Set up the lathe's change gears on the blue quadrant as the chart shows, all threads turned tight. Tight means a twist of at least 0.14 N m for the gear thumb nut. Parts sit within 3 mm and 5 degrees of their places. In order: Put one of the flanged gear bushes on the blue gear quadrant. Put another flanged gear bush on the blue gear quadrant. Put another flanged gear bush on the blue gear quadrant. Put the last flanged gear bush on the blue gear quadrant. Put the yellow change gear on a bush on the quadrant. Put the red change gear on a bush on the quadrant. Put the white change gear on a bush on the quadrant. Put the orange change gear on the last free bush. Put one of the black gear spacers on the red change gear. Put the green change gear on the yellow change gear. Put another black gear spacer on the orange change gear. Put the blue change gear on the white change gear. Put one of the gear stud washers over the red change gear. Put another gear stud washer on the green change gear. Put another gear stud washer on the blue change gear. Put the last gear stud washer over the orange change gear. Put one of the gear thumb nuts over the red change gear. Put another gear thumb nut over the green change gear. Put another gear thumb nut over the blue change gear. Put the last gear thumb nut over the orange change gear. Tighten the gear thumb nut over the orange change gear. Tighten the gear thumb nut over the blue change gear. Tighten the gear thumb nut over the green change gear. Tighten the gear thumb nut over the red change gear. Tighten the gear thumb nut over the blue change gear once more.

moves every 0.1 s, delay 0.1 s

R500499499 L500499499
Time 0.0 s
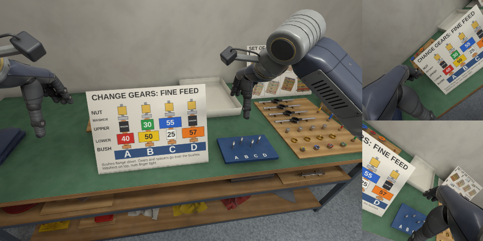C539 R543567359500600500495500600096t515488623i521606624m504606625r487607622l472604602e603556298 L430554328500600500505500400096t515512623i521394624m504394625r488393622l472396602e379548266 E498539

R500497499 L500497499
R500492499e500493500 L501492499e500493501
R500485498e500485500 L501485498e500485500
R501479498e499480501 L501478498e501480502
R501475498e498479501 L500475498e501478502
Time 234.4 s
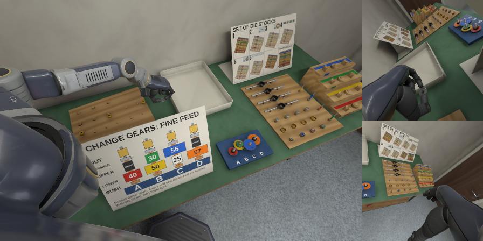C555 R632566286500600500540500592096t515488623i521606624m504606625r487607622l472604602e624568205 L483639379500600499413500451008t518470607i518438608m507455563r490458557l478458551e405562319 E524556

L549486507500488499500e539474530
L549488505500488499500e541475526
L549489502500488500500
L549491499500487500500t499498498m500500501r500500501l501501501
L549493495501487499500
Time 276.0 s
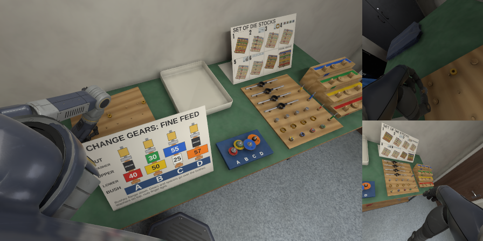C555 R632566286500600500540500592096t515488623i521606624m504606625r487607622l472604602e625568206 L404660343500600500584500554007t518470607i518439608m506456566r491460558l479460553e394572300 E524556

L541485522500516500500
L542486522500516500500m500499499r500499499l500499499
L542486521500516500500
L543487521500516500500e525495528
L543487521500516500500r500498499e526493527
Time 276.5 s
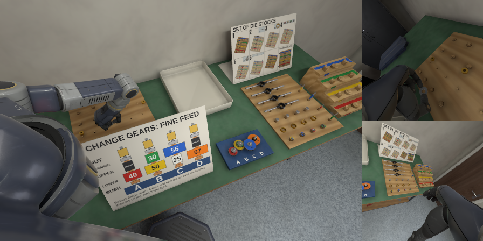C555 R632566286500600500540500592096t515488623i521606624m504606625r487607622l472604602e624568205 L427652356500600500596500527008t518470607i518439608m506455563r490458557l478459552e403570315 E524556

L543488521500516499500e527494525
L544488520500516499500e528495523
L544489519501516500500e530494522
L544489518501517500500
L544489518500517499500
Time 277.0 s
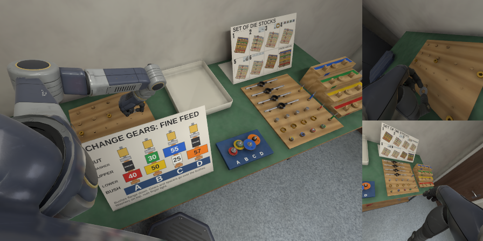C555 R632566286500600500540500592096t515488623i521606624m504606625r487607622l472604602e624568205 L452645367499600500600500496008t518470607i518439608m506455563r490457556l478458551e418566328 E524556

L544490517500516499500
L545490516501516500500e535495515
L545491515501516500500e534492513
L546492514500516500500e536495511
L546493512500517500500e533495508
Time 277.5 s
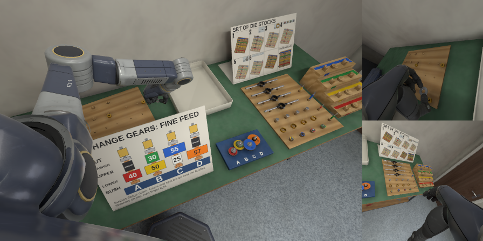C555 R632566285500600500540500592096t515488623i521606624m504606625r487607622l472604602e624568205 L476640377500600500594500466008t518470607i518439608m506455563r490457556l478458551e436564337 E524556

L546493511501517499500e532497506
L546493509501517499500e534497505
L547495506500517500500e535496503
L547497503500517500500
L547499500500517499500
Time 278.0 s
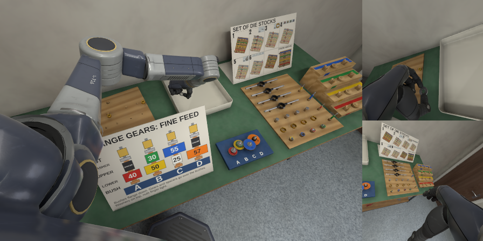C555 R632566285500600500540500592096t515488623i521606624m504606625r487607622l472604602e624568205 L503637383499600500578500438008t518470607i518439608m506455563r490457556l478458551e454561340 E524556

L546500497500517499500
L546502494501516499500e532501496
L545504489501516499500e532501495
L544506485500517500500e529504493
L543509482500517500500e529507492
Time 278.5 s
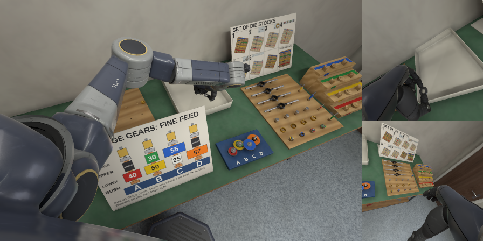C555 R632566285500600500540500592096t515488623i521606624m504606625r487607622l472604602e624568205 L529638381500600500555500417008t518470607i518439608m506455563r490457556l478458551e471562338 E524556

L541511479501517499500e525507491
L539512476501517499500e524508490
L537513473500516499500t499496497i501505499e524509489
L536515472500516500500e524509488
L535516472500517500500e523509487
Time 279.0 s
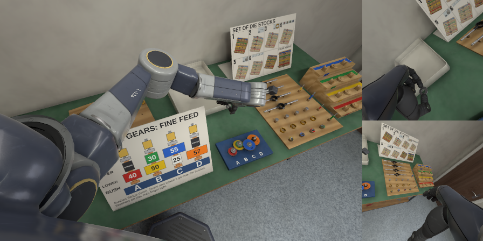C555 R632567285500600500540500592096t515488623i521606624m504606625r487607622l472604602e624569205 L552645369500600500526500403008t518469607i518438608m506455563r490457556l478458551e485566333 E524556

L535516471500517499500e523510486
L534515472500517499500e521509485
L532516473500517499500e520510485
L529514476500516499500e518509485
L524511480500514500500
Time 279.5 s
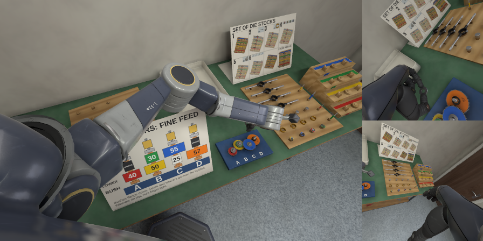C555 R632566286500600500540500592096t515488623i521606624m504606625r487607622l472604602e624568205 L571653354500600500494500400007t517469606i518438609m506455563r490457556l478458551e497571326 E524556

L518508485500510500500
L513506489500507499500
L507503494500505499500
hold
L499499499
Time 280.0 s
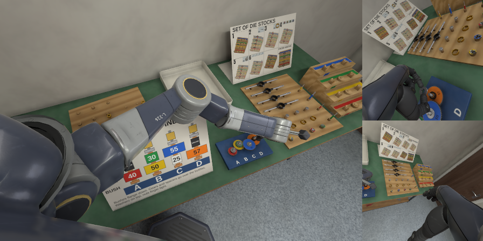C555 R632566286500600500540500592096t515488623i521606624m504606625r487607622l472604602e623568205 L581658347499600500476500403007t517469606i518438609m506455563r490457556l478458551e502574321 E524556

hold
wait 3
L497499500
hold
hold
hold
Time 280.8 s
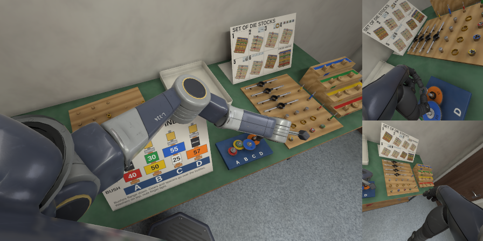C555 R632566286500600500540500592096t515488623i521606624m504606625r487607622l472604602e624568205 L581658347500600500476500403007t517469606i518438609m506455563r490457556l478458551e502574321 E524556

L498505498
L497511498
L497512498
L498510499
L499509499
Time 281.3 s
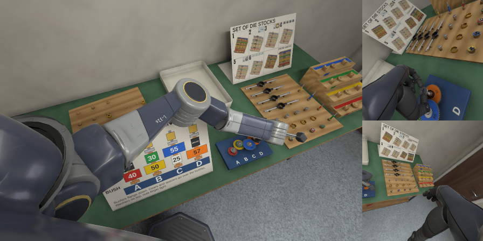C555 R632566286500600500540500592096t515488623i521606624m504606625r487607622l472604602e624568205 L581662347500600500476500403007t517469606i518438609m506455563r490457556l478458551e502576320 E524556

L499508499
L498509499
L498509500t500498498i500506496
L499507499
L498504499
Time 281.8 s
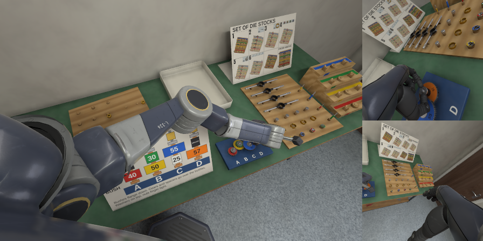C555 R632566286500600500540500592096t515488623i521606624m504606625r487607622l472604602e624568205 L581668347500600500476500403007t517469606i518438609m506455563r490457556l478458551e504580317 E524556

hold
L498500500
hold
hold
Li501504499
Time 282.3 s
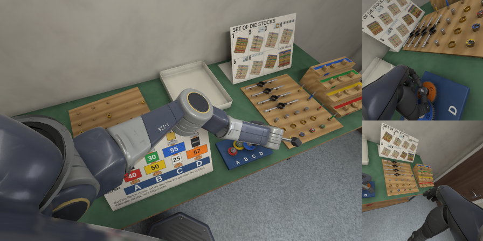C555 R632566286500600500540500592096t515488623i521606624m504606625r487607622l472604602e624568205 L581669347500600500476500403008t517469607i518438608m506455563r490457556l478458551e504581316 E524556

Lt500499500i500502500
Lt500501500i500499500
Lt500503500i500498499
Lt500504500i500496499
Lt500505500i499494500m500501503r500502502l500501501
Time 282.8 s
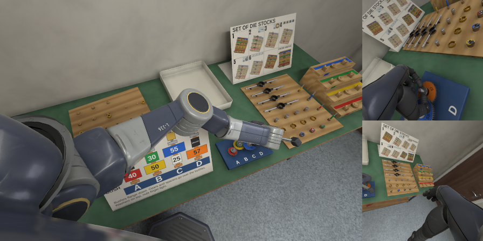C555 R632566286500600500540500592096t515488623i521606624m504606625r487607622l472604602e624568205 L581669347500600500476500403009t517470607i518437608m506455563r490457556l478458551e504581316 E524556

Lt500503500m500501507r500501504l501503503
Lm500501507r500503504l501502505
L499498499m500500506r500501505
L499493499m500500504r500500504
L498487499m500500503r500500504l500500502e500491506
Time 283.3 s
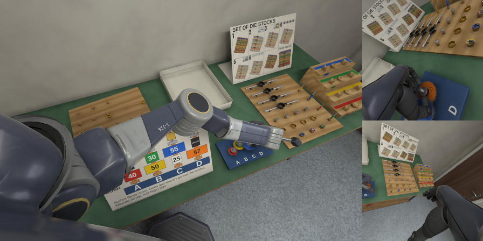C555 R632566286500600500540500592096t515488623i521606624m504606625r487607622l472604602e624568205 L581669347500600500476500403016t517475607i517431608m506457571r490460561l479461556e504581316 E524556

L498479500r500500502e498486509
L499473500r500500502l500500502e497484510
L498476500r500500502
L498483499
L499490499l500500501
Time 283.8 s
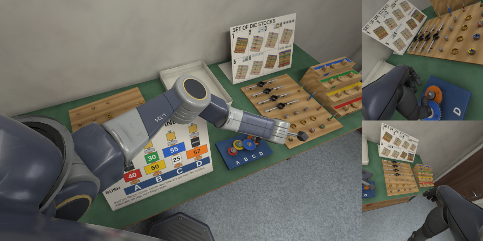C555 R632567286500600500540500592096t515488623i521606624m504606625r487607622l472604602e624568205 L581659347500600500476500403016t517475607i517431608m506457574r490459565l478461559e502574321 E524556

hold
hold
hold
Lt500500501i500499502
Lt501506508i498492510
Lt500519516i497478516
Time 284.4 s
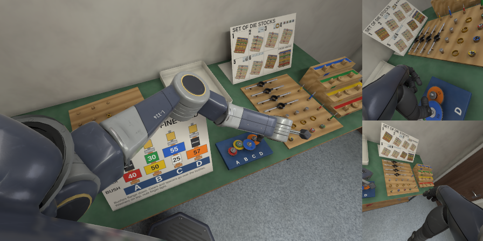C555 R632567286500600500540500592096t515488623i521606624m504606625r487607622l472604602e624568205 L581656347500600500476500403017t517475608i517430610m506457574r490460566l478461560e502573322 E524556

Lt500530515i499471513
Lt498529507i501478505
Lt498517500i501487499
Lt498507499
hold
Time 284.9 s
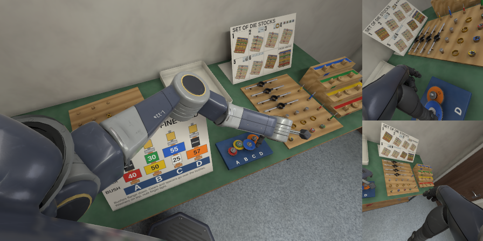C555 R632567286500600500540500592096t515488623i521606624m504606625r487607622l472604602e624568205 L581656347500600500476500403069t516510624i515396624m506457574r490460566l478461560e502573322 E524556

hold
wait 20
L499493501t500488501i500514502
L499486505500499500500t500484501i500517501
L497480515500498500500t500486501i500515501
L494476524500497500500t500488500i500512500
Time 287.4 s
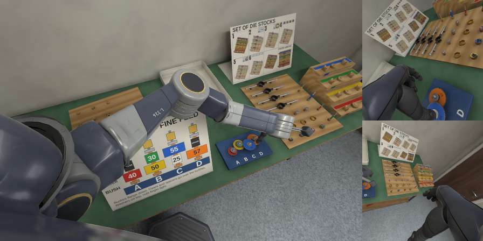C555 R632567286500600500540500592096t515488623i521606624m504606625r487607622l472604602e624568205 L581653349500600500477500403050t515498624i515410625m506457574r490460566l478461560e501571323 E524556

L485475533t500487500i500513500
L475476537t500488500i500512500e475485520
L465479535500502499500t500489500i500511500e466484524
L458481529500504500500t500491500i500505500e458485524
L453483524500506500500t500501500i500501500e451487522
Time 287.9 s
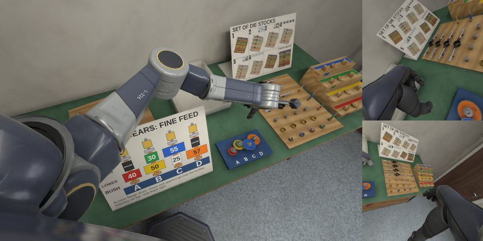C555 R631566286500600500540500592096t515488623i521606624m504606625r487607622l472604602e623568205 L569640366500600500477500403024t515481625i515428626m506457574r490460566l478461560e490564331 E524556

L451486519500508500500t500498499i500507499m500500499r500500499l501500499e447488518
L449487515500510500500t500497500i500503500m500500501r500501500l501500500e443489513
L447489511500511500500t500496500i500503500m500500501r500500499e442489508
L446491508500511500500t501492499i501506499m500500498r500500498l500500498e442489503
L446493506499512500500t500499500i500499500m500499500r499500500l500500501e445488499
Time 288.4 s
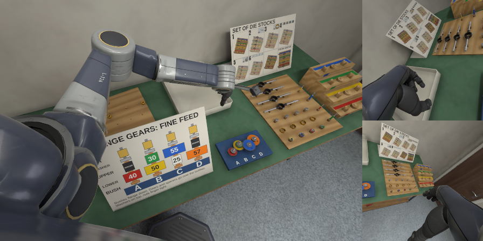C555 R632567285500600500540500592096t515488623i521606624m504606625r487607622l472604602e624569205 L542635375500600501461501408017t515476624i515432625m506457574r490460566l479461559e460558340 E524556

L446494504499513500500m500500501r500500501l500500501e445487494
L446495503500514500500e446487488
L447496501500515500500
L447500498499515500500
L448501497499516500500
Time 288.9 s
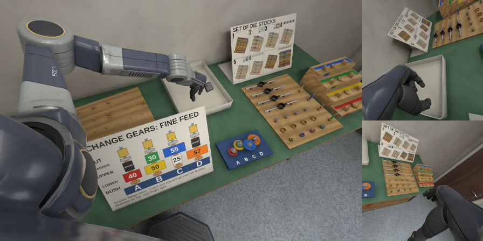C555 R632566285500600500540500592096t515488623i521606624m504606625r487607622l472604602e624568205 L513631377500600501438500421017t515476624i515431625m506457574r490460566l479461560e430550335 E524556

L449503496500517500500
L452505495500517500500
L455508494500517501500
L458510493500518500500
L460512491499519500500
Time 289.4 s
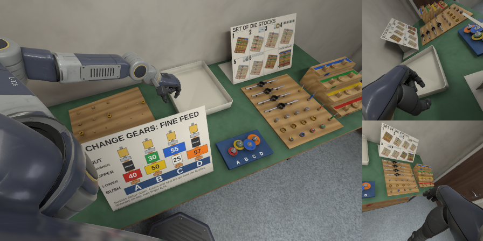C555 R632566286500600500540500592096t515488623i521606624m504606625r487607622l472604602e624568205 L487634375500600500417500444017t515476624i515431625m506457574r490460566l479461560e408550322 E524556

L463515490500519500500
L467518490500520500500e489529481
L472521490500520500500
L476524490500519500500
L481528489500519501500
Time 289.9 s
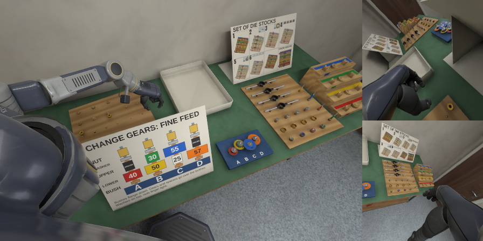C555 R632566286500600500540500592096t515488623i521606624m504606625r487607622l472604602e624568205 L470643370501600500403501476017t515476624i515431625m506457574r490460566l479461560e398568310 E524556

L485530489500518501500
L491529491500516500500e510516504
L495526493500513500500
L499520494500510501500
L501514495500507501500
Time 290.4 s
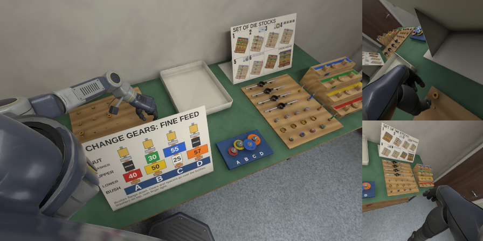C555 R632566286500600500540500592096t515488623i521606624m504606625r487607622l472604602e624568205 L464659365501600500400501505017t515476624i515431625m506457574r490460566l479461560e402579309 E524556

L500507497
L499502498501501500500
hold
L500499499500500500500
L500500500
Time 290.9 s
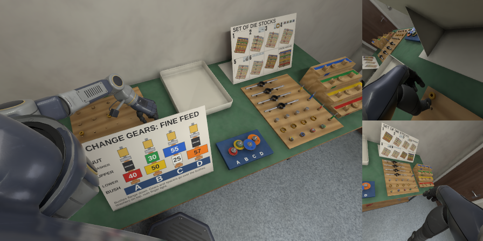C555 R632566286500600500540500592096t515488623i521606624m504606625r487607622l472604602e624568205 L464662365500600500401500510017t515476624i515431625m506457574r490460566l479461560e404581309 E524556

L499506501
L499512500
L500515500
L500515499
L500513499500501500500e507505503
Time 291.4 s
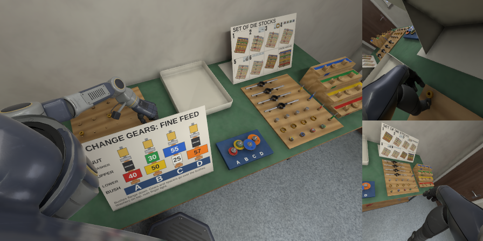C555 R632566286500600500540500592096t515488623i521606624m504606625r487607622l472604602e624568205 L464667365500600500401500510017t515476624i515431625m506457574r490460566l479461560e406584310 E524556

L500511499e506504504
L499508500e504503501
L499506499e503503501
hold
hold
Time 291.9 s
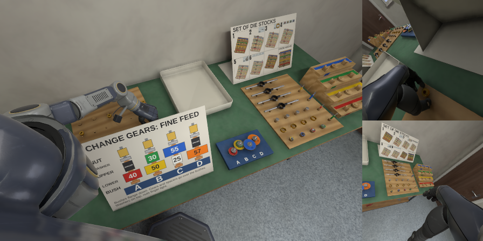C555 R632566286500600500540500592096t515488623i521606624m504606625r487607622l472604602e624568205 L464672365500600500401500511017t515476624i515431625m506457574r490460566l479461560e408586311 E524556

hold
hold
hold
L501500499
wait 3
Lt500495500i500505500
hold
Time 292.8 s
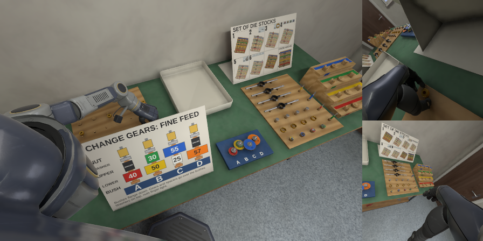C555 R632566286500600500540500592096t515488623i521606624m504606625r487607622l472604602e624568205 L464672365500600500401500511017t515476624i515431625m506457574r490460566l479461560e408587311 E524556

Lt500495500i500505500
Lt500496500i500505500
Lt500496500i500505500
Lt500498500i500503500
Lt500496499i500504499m500500499l500500499
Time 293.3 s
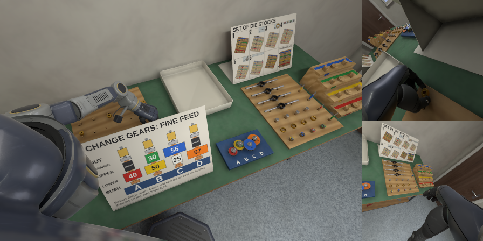C555 R632566286500600500540500592096t515488623i521606624m504606625r487607622l472604602e624568205 L464672365500600500401500511008t515470625i515437626m506457574r490460566l479461560e408587311 E524556

Lt500492497i501509497m500500497r500500497l500500498
Lt501489496i502512496l501500497
Li502511496m500500497r500500497
L499496499t501488497m500500497r500500497l501499497
L499490499m500500497r500500497
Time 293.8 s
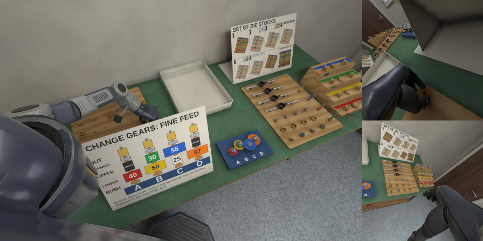C555 R632566286500600500540500592096t515488623i521606624m504606625r487607622l472604602e624568205 L464672365500600500401500511006t515469624i516439625m506457571r490460563l479461557e408587311 E524556

L500481500m500500497r500500497l500500498
L502470501500499500500m500500497r500500497l500500498
L509463504500496500500e491479504
L521461510500492500500m500500497r499499498l500499498e497477510
L532462515500489500500e504479515
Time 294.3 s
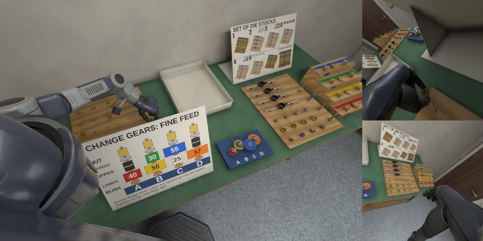C555 R632566286500600500540500592096t515488623i521606624m504606625r487607622l472604602e624568205 L467658367500600500400500506006t515469624i516439625m507456566r491460559l479460553e404580311 E524556

L538465516500487500500e508480518
L542470515500487500500t502488497m500499498r500499499l500499499e512481520
L544473513500487499500e516480522
L546474511501486499500
L547477509501486500500r500499499
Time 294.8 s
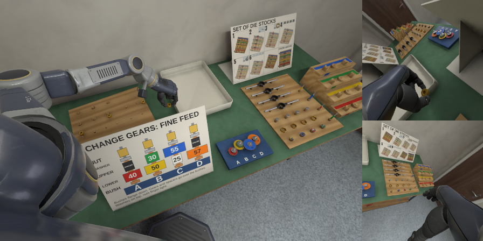C555 R632566286500600500540500592096t515488623i521606624m504606625r487607622l472604602e624568205 L489641375500600500402500482006t515468624i516439625m507455563r490458557l478458551e409569321 E524556

L549480507500486500500
L550482504500486499500e534473524
L551485501500486499500e539469523
L551488498500485500500
L551492493501485500500
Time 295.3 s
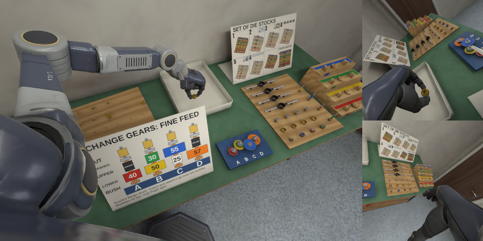C555 R632566285500600500540500592096t515488623i521606624m504606625r487607622l472604602e624568205 L517632378500600499409500458006t515468624i516439625m507455563r490458556l478458551e426554334 E524556

L551494489501485500500
L549499483500484499500
L546504478500483499500e548496505
L541508472500483499500e543509503
L535513467500483500500
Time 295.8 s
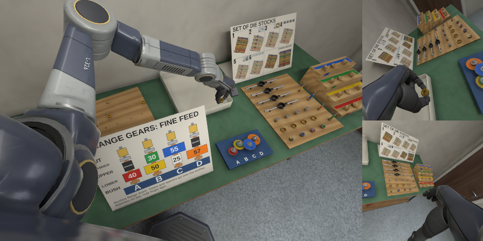C555 R632566285500600500540500592096t515488623i521606624m504606625r487607622l472604602e624568205 L544632370500600500425500434006t515468624i516439625m507455563r490458556l478458551e453543340 E524556

L528517463500483500500
L521521459501483499500
L514524457501483499500e533521494
L507525455500484500500e533521492
L501524457500486500500e528523491
